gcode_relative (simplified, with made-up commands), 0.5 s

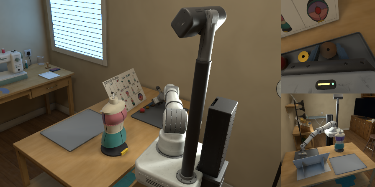R 548 -705 20, 70 -21 -69, -28 -96 0, 50. Base. Camera -305 964 977, 46 -78 -42, -86 -52 4

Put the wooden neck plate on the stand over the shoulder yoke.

G91 G1 X3.2 Y9.3 Z43.7 A0.8 B0.8 C1.5 S45.4
